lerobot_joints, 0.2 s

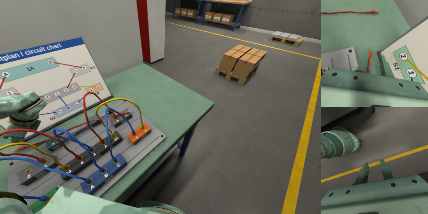R joints 136 90 -120 129 137 -120 31, 331 -397 178, 0 1 -100, 75 -67 0, 34. L joints 43 97 -65 112 -164 117 102, 245 633 68, -33 61 -72, 89 47 -1, 32. Torso joints 341. Base. Head 12 47. Camera 142 16 497, 66 14 -74, 21 -98 0
{"right_j1.pos": 136.4, "right_j2.pos": 90.4, "right_j3.pos": -120.0, "right_j4.pos": 128.5, "right_j5.pos": 136.9, "right_j6.pos": -120.1, "right_j7.pos": 31.2, "right_grip.pos": 31, "left_j1.pos": 43.3, "left_j2.pos": 97.2, "left_j3.pos": -65.3, "left_j4.pos": 111.8, "left_j5.pos": -163.5, "left_j6.pos": 116.7, "left_j7.pos": 102.3, "left_grip.pos": 29, "t1.pos": 341.3, "forward.pos": 0.0, "left.pos": 0.0, "turn_left.pos": 0.0, "pan.pos": 12.0, "tilt.pos": 47.3}

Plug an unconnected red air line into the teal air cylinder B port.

{"right_j1.pos": 136.5, "right_j2.pos": 90.4, "right_j3.pos": -119.9, "right_j4.pos": 128.5, "right_j5.pos": 137.2, "right_j6.pos": -120.3, "right_j7.pos": 31.4, "right_grip.pos": 31, "left_j1.pos": 35.6, "left_j2.pos": 94.9, "left_j3.pos": -62.4, "left_j4.pos": 106.8, "left_j5.pos": -163.7, "left_j6.pos": 116.6, "left_j7.pos": 106.8, "left_grip.pos": 29, "t1.pos": 340.9, "forward.pos": 0.0, "left.pos": 0.0, "turn_left.pos": 0.0, "pan.pos": 11.9, "tilt.pos": 47.3}
